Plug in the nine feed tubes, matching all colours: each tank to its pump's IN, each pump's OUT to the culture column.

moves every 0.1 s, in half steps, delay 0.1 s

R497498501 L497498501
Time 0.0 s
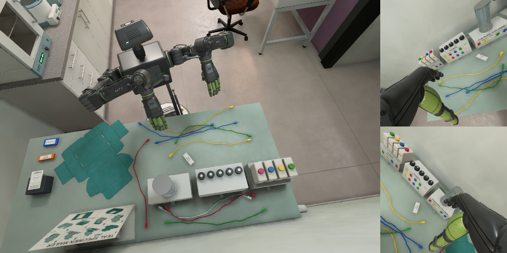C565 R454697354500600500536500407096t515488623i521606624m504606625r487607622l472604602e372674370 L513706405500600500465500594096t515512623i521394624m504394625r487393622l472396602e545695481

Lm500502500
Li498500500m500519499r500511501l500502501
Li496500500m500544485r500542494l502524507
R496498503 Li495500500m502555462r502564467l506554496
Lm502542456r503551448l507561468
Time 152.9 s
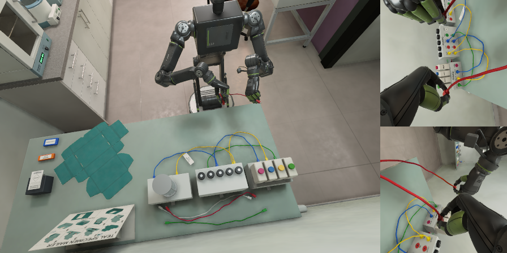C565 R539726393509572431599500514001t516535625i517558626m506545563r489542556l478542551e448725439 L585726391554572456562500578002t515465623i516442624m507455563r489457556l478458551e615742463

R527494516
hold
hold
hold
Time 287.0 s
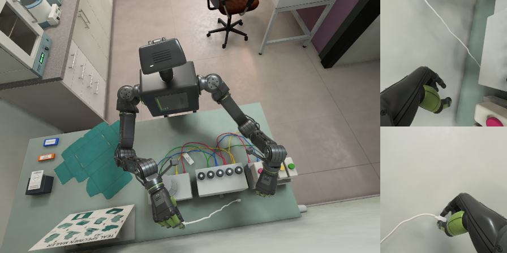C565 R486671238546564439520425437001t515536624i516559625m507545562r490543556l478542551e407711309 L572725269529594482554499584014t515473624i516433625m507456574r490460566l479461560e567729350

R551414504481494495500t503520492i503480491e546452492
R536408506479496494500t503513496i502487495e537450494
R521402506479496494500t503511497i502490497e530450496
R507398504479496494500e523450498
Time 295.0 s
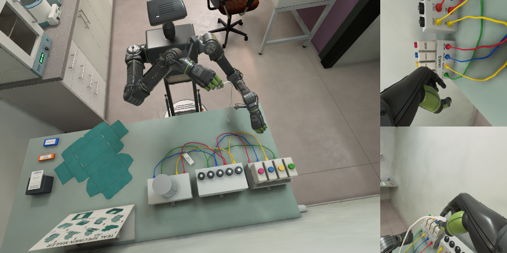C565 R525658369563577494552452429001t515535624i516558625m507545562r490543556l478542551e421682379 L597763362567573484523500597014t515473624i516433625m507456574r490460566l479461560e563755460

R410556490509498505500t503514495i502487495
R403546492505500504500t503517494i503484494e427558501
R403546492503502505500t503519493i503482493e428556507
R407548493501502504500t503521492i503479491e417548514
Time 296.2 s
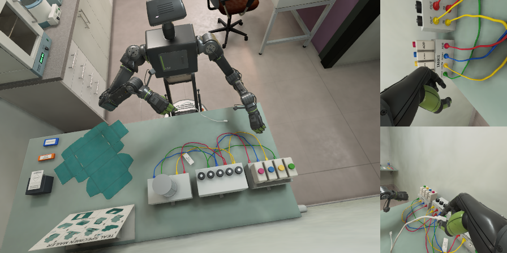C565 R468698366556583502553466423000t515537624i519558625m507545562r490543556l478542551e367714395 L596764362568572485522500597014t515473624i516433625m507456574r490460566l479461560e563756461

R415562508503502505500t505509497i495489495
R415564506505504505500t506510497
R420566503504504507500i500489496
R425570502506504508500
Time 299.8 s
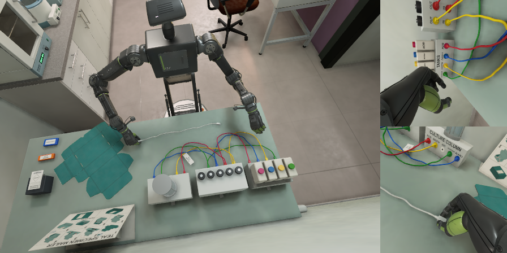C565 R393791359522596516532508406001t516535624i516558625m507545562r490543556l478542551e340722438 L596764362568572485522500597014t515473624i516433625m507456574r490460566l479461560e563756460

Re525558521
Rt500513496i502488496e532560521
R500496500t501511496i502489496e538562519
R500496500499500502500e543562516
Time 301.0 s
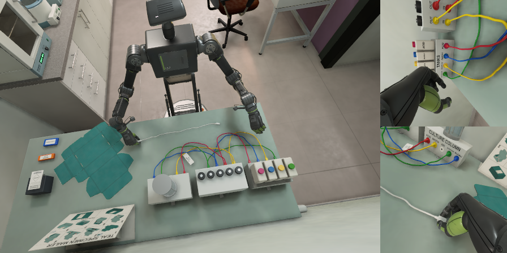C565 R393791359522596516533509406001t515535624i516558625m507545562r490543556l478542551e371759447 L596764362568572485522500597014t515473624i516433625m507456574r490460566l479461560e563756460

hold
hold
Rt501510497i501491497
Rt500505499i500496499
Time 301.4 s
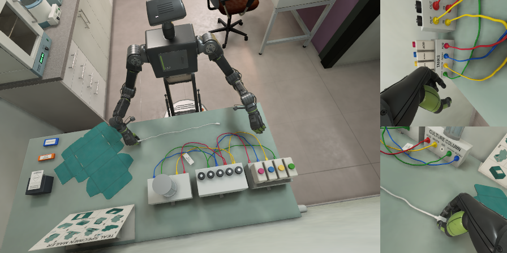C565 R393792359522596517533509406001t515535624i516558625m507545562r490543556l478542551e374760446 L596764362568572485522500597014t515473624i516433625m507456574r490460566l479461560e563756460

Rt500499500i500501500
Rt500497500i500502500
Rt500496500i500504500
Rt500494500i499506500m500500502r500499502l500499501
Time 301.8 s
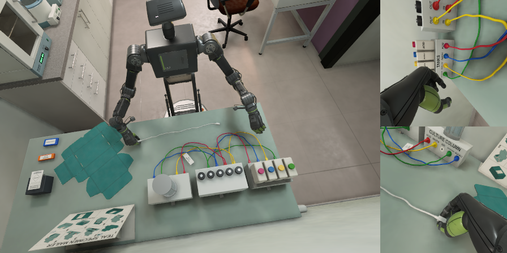C565 R393791359522596517533509406005t515533624i516560625m507545562r490543556l478542551e374760446 L596764362568572485522500597014t515473624i516433625m507456574r490460566l479461560e563756460

Rm500499507r500500504l501498505
Rm500499505r500499504l500499503
Rt500498500m499499507r500498506l501498505
R499496502i500501500m499500505r500499504l500499504
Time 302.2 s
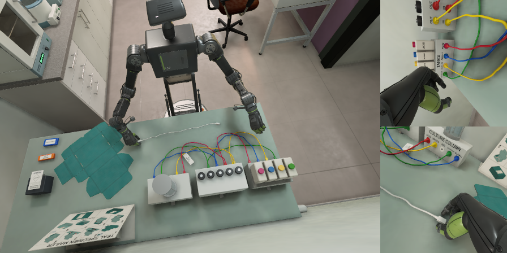C565 R393791359522596517533509406012t515528624i515566625m507544568r490542560l478540555e374760446 L596764362568572485522500597014t515473624i516433625m507456574r490460566l479461560e563756460

Rm499500505 L497498503
R499494502497500503500m500500502r500500502 L481500507
R501492502495500509500m500500502l501500501 L461504512
R503492503493500517500l501500501 L443508519500498500500
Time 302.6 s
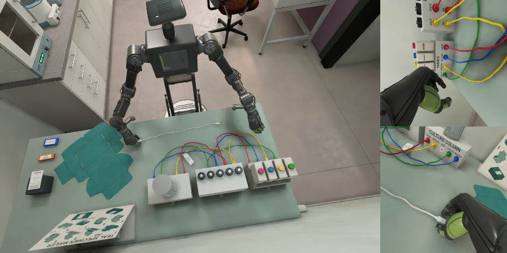C565 R393791359520597515532508406013t515527624i515567625m506543573r490541564l478539558e374760446 L593764363568572485522500597014t515473624i516433625m507456574r490460566l479461560e562757461

R503490503489500526500r500499501 L432510523e456526515
R505488504487498532500r500499501l500500501 L425514525500496500500
R505486504485498531500 L423514524
R505486504485498531500 L420516526500496500500
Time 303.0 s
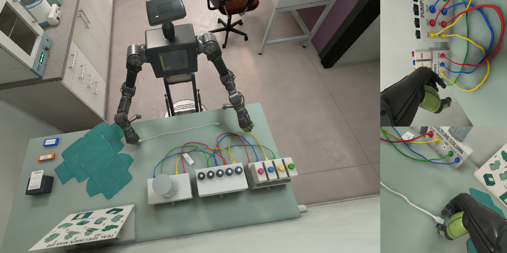C565 R393789359500600507532507405014t515527624i515567625m506543574r490540566l479539559e374760449 L578767367568572486520500598014t515473624i516433625m507456574r490460566l479461560e553762464

R507486506485498533500 L420516528
R507486504485498533500 L422516528500496500500
R507488504485498533500 L424518529
R505490504487498534500 L424518529500496500500
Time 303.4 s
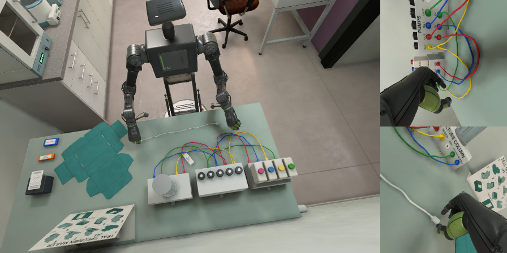C565 R393786359475597496532504405014t515527624i515567625m506543574r490540566l479539560e375761452 L561771373568572488517500598014t515473624i516433625m507456574r490460566l479461560e542767469

R505490504487500534500 L424520529e471508523
R507488504485500533500 L426522529500496500500e499500520
R507488504485498533500 L429526532e499500520
R508496502487498532500 L433526533500496500500e483502524
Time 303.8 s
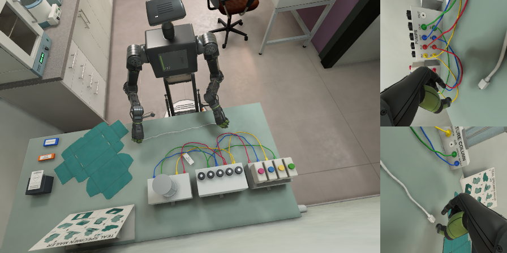C565 R394784359451586485532501405014t515527624i515567625m506543574r490540566l479539560e377762454 L544776380569572490515500599014t515473624i516433625m507456574r490460566l479461560e535768474

R507506504488498530500 L437530534e490500522
R505510504489498524500 L450530530500498500500e499498520
R504508501492500514500 L469530529e497498524
R502504501 L485520519
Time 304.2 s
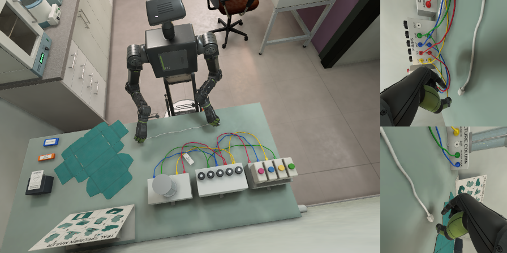C565 R394784359436574478533500406014t515527624i515567625m506543574r490540566l479539560e379763456 L532782386569572491513500599014t515473624i516433625m507456574r490460566l479461560e534768479

R502500501499500502500 L496508507
hold
hold
hold
hold
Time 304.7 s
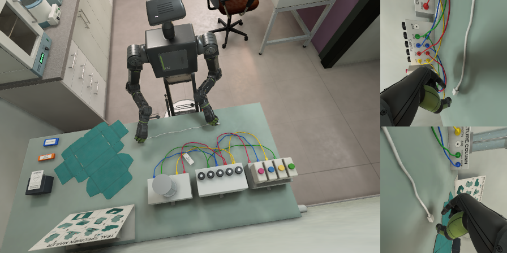C565 R394785359434572477533499405014t515527624i515567625m506543574r490540566l479539560e380764457 L530784388569572491513500599014t515473624i516433625m507456574r490460566l479461560e533768482

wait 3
R504518507500504500500 L502518499
R508536510502510501500 L503538497
R506536508 L502538499
R501526502 L502528501
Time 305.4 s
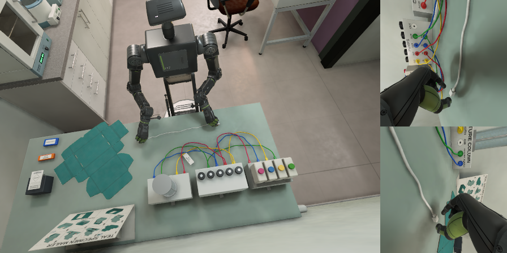C565 R395789360433572480529500404014t515527624i515567625m506543574r490540566l479539560e382765458 L530789388569572491513500599014t515473624i516433625m507456574r490460566l479461560e533768482

R501516502 L499516502
L499504502
Rt501500500 Lt501497500i501502500
Rt501505499i501495499r500500499l500500499 Lt501492499i501507499m500500498r500500498l500499498
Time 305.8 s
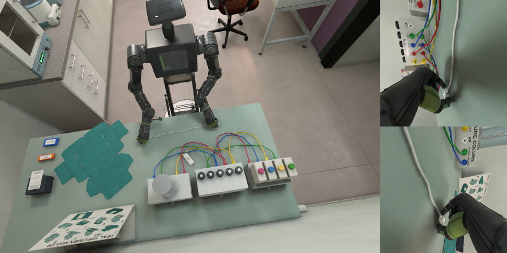C565 R395793361433572480528500404014t514527624i515568625m506543574r490540566l479539560e383765459 L531792388569572491513500599014t514473624i515433625m507456574r490460566l479461560e533768483

R500500500t501509498i501491498m500500497r500500497l500500497 Lt501489498i501510498m500500497r500500497l501500497
Rt502513497i502487497l501500497 Lt502487496i502513496m500500497l501500497
Rt502511497i502489497m500500497r500500497 L502500501t502489497i502512497m500500497r500500497l501500497
Rt501508498i501491498m500500497r500500497l501501498 Lm500500497r500500497
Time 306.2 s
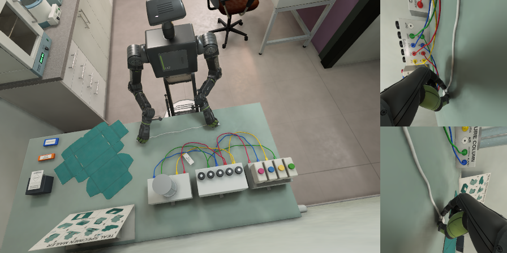C565 R395793361433572480528500404005t515533623i516563624m506543572r490540564l478539558e383765459 L531792388569572491513501599003t515465623i516438624m507456571r490460564l479461557e533768483

Rm500500497l501500498 Lt501493498m500500497l500500498
Rm500500497r500500497l500500498 Lt500491497i501510497m500500497r500500497l500500498
Rt501509498i502491497m500500497r500500497l500500498 Lm500500497l500500498
Ri502490497m500500497l500500498 Lt501490497m500500497r500499497l500499498
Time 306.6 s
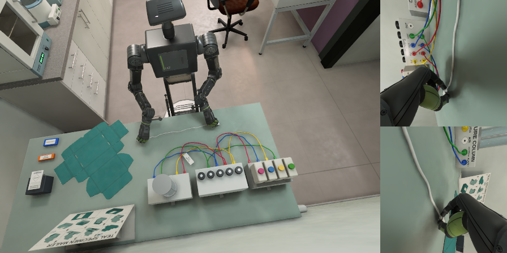C565 R395793361433572480529500404001t515536623i516559624m506543568r490540560l479540555e383765459 L531792388569572491513500599001t515464623i516441624m507456567r490460560l479461554e533768483

Rm500500497r500501498l500501498
Rt501509497m500501498l500501498 Lm500499497l500499498
Rt501510497i502489497m500501498 Li502511497r499499499
R500496500t501513496i502486495m500501499r499501499l500501499 L501496498t501488496i502514495l500499499
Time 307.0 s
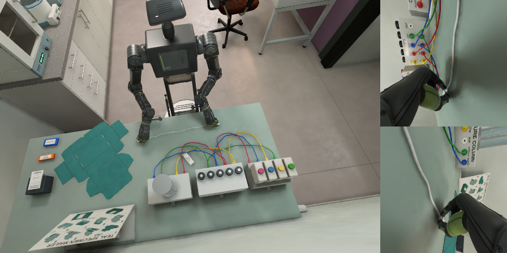C565 R395792361433572480528500404000t515536623i516559624m506543565r490540558l479540553e383765459 L531792388569572491513500599000t515464623i516440624m507456565r490459558l479460552e533768483

R502472501501498498500t502521492i503479491 L501472490t502480492i504521491r500499499
R502444501500496500500t502518493i503481492r500501499 L502444478500502500500t502482493i503518492r500499499
R504420501500494500500t501511496i502487496m500501499r500501499l500501499 L501422467500506500500t501489496i502512496
R507408504500490500500t501508498i502490497 L497408460500510500500t501492498i500508498r500499499e507502429
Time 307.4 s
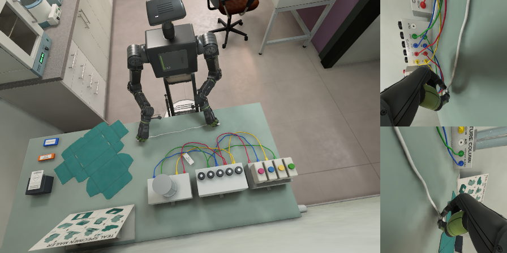C565 R396787361434572479530500405000t515537623i516559624m506544563r490541557l478541551e382765458 L531786385569572491513500599000t515463623i517441624m507455563r490458557l478459551e533768480

R513406504500482500500r500501499 L489406456500516500500l500499500e524496413
R520408501500476500500t501510497i502489496 L482408453500520500500e528488406
R533416493500474500500t501509497i501490497r500501500 L472412451502524501500t501490497i502511496
R547426482502472501500 L464414451502526501500
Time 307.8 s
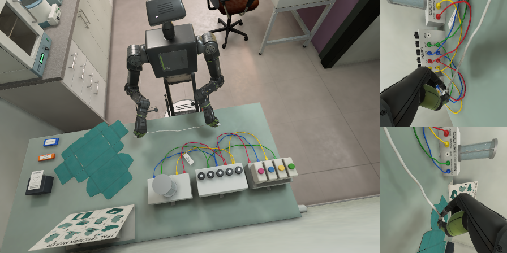C565 R398769361436572472540500408002t515536624i516559625m506545562r490542556l478542551e378763451 L529769377568572484523500597001t515464623i516440625m507455563r490457556l478458551e537768462

R555434474502470501500 L458418451500528500500e513470402
R563438468500468500500 L456420450499530502500e521460402
R571446460500468500500 L453426452499530502500t502489496i502511496e518454405
R577452455500468500500t502511496i502489496 L448430455499528502500t502486495i502514495e507452413
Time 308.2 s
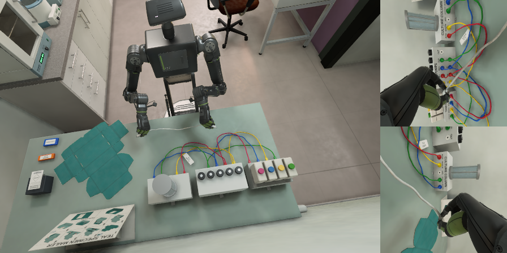C565 R409753356444572459559500419001t515536624i516559625m507545562r490543556l478542551e379760435 L520750365563571470543499590001t515464623i516441625m507455563r490457556l478458551e538761440

R578456451501470498500 L448434457500528500500t502483494i502517494e508446419
R578462449501470498500t502513496i503486495 L446436456500528500500t502481493i503519492e513440425
R579470445499466498500t502516494i503484493 L448444455499530502500t503479492i504521491e510440434
R578478445498464499500t502518493i503482492 L451454451499532502500t503477490i504524489e508448448
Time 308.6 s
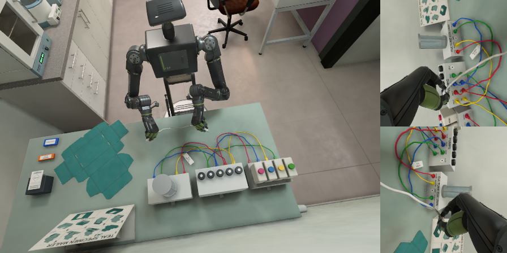C565 R428742343457572446578501438001t515536623i516559625m506545562r490543556l478542551e387756418 L506733352554571456564499577000t515463623i516441625m507455563r490457556l478458551e540749422

R567496446500464500500t503521492i503479491 L458478449499534502500i504524489e507464469
R554518446501464498500t503523490i503478490 L467504447499534502500
R539546450499462498500 L481536447499536502500t506478491
R522568456499462498500t505524490i500477489 L493562448500536500500
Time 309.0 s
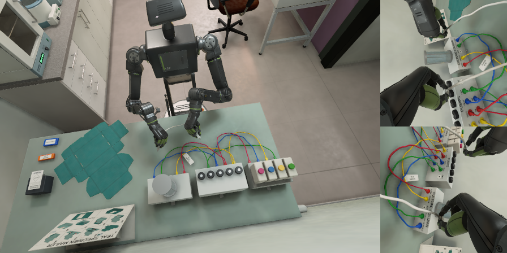C565 R443740331470572438591501458000t515537623i520558625m506545562r490543556l478542551e392751409 L497728342543572445579499561000t513462623i519441625m507455563r490457556l478458551e541741414

R509584459499464498500t507523490e482504514 L503584451500534500500
R502592461498466499500e485502510 L509594453499532502500
R500596463500466500500e487498501 L513598454499532502500
R498596462501466498500e496492491 L513596454499532502500t507477490
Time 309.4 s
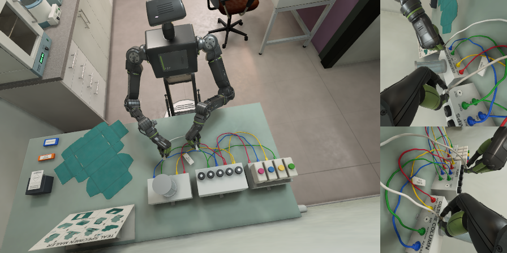C565 R448759320491572431599500488000t514536623i516558624m507545562r490543556l478542551e389751410 L495745329526572436593499536000t514463623i518441625m507455563r490457556l478458551e546743418

R498584462501470498500 L512588456500528500500
R500570463498476499500 L510574457500522500500
R504548462498486499500i504478490 L507550458499512502500
R506526462500494500500 L507528460498504501500
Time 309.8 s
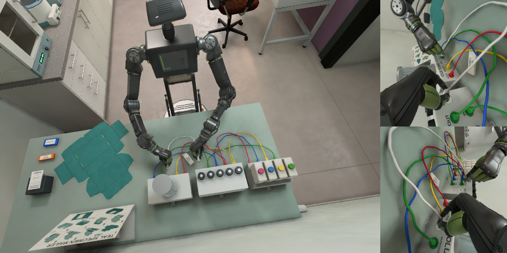C565 R449778311507572431599500510000t516536623i516558624m507545562r490543556l478542551e390748407 L496764318511572432599499516000t515463623i518441625m507455563r490457556l478458551e547742418

R504508478 L506512479498502499500
R501500496t503521492i502480492 Lt504484494i501517493
Rt503513496i500487496 Lt504486495i501514494
Rt502510497i498490497 Lt503491497i500510497
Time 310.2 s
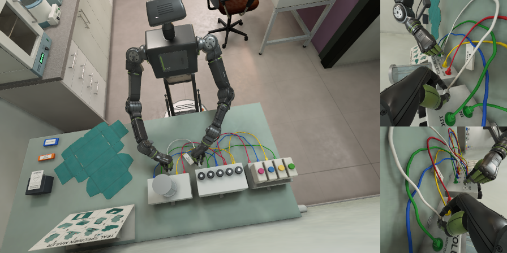C565 R450781305509573432599500513000t516537623i519558625m506545562r490543556l478542551e394746403 L497768312510572431599500514000t516463623i518441625m507455563r490457556l478458551e545740415

Rt503509497i498489496 L499498502
Ri500490496 Lt501490497i501510497
hold
hold
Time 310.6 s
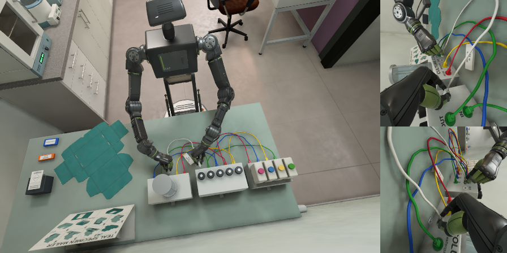C565 R450782305509572432599500513001t517536624i516559625m507545562r490543556l478542551e394746403 L497768312510572431599500514001t518464624i516441625m507455563r490457556l478458551e545741415

R501498496502494501500 L503496497504510501500
R501498490502490501500 L505496489508518500500t500490497
R501496488502490501500 L504496487508518500500
R503498490504490501500 L501496490506516502500
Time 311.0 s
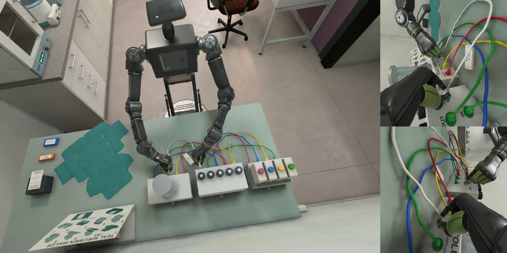C565 R450782304511573433599500516001t517536624i516559625m507545562r490543556l478542551e396744400 L497768311506573432600500509001t518464624i516441625m507455563r490457556l478458551e544738412

R502496492t500510497 L502494492
R502494494 L504494493
R500496494 L502498494t499490497
R500496492 L502496492500500500500
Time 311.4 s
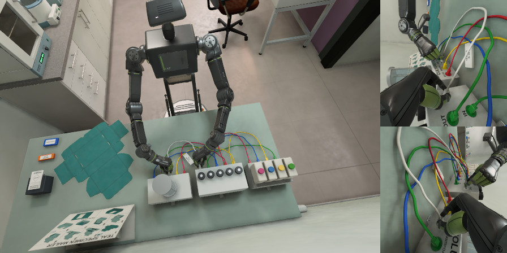C565 R450782302514574435598500521001t517536624i516559625m507545562r490543556l478542551e398741397 L497767308500576434600500500001t518464624i516441625m507455563r490457556l478458551e542734409

R501496490t500512496i502489496 L503496490t499489496i502512495
R501498488t500514495i503486495 L503498488500500500500t499487495i503515494
Rt499517494i503483494 Lt499484494i503517493
Rt499519492i503481492 Lt498482493i503519492
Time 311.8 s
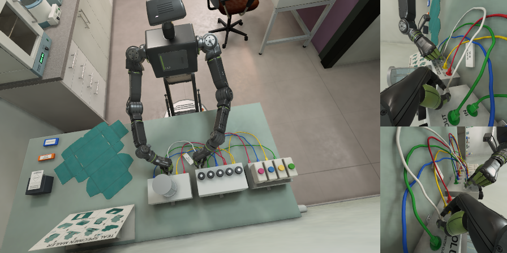C565 R451782301514575435598500521001t518536624i516559625m507545562r490543556l478542551e400739395 L497767307499576435600500499000t518463624i516441625m507455563r490457556l478458551e540732407

Rt499521491i503478490 Lt498479492i503522491
Rt499523490i504475489 Lt499477490i505524489
R500496492 Li502524489
hold
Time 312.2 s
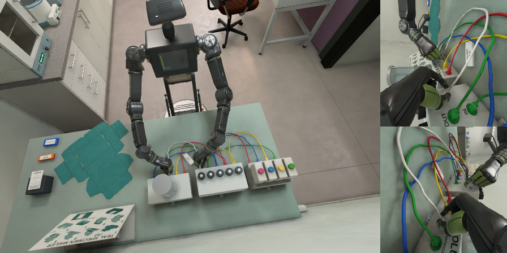C565 R451782301514575435598500521000t518537623i516559625m507545562r490543556l478542551e400739395 L498767307500576435600500499000t518463624i523442625m507455563r490457556l478458551e540732407

hold
hold
hold
Rt498522491 L501498496
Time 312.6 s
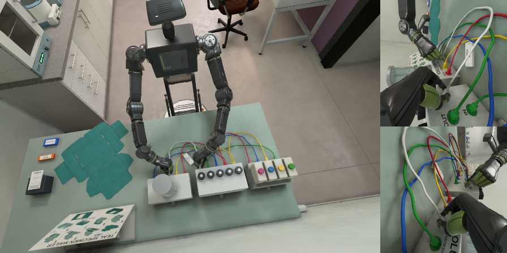C565 R451782301514575435598500522000t518538623i516559625m507545562r490543556l478542551e400739395 L498767307499576435600500499000t517463624i516442624m507455563r490457556l478458551e540732407

L499498504
L498498516
L497500524
L497498524t501480492i504520491
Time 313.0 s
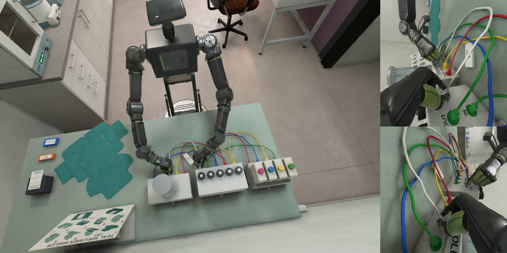C565 R451782300514575435598500522000t518538623i516559625m507545562r490543556l478542551e400739395 L497767308499576435600500499000t516463624i516442625m507455563r490457556l478458551e542734408

Rt497521490i505474488 L498498516t500487495i502513495
Lt501491497i500510496
hold
Lt505490497
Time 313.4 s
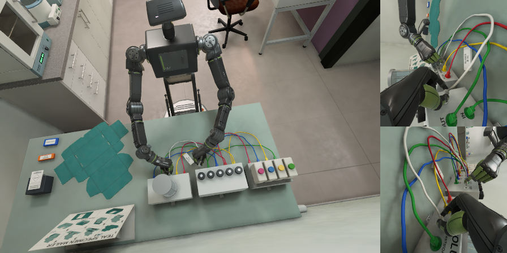C565 R451782300514575435598500522000t518538623i516559625m507545562r490543556l478542551e400739395 L497767311500576435600500499000t512464623i517441625m507455563r490457556l478458551e544736411

Li501510497
hold
hold
Rt497521491 L498496501
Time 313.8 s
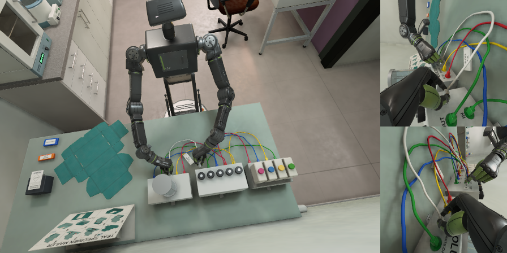C565 R451782300514575435598500522000t517538623i516559625m507545562r490543556l478542551e400739395 L497767311500576435600500499001t515464624i516441625m507455563r490457556l478458551e544736411

hold
L499498502
hold
hold
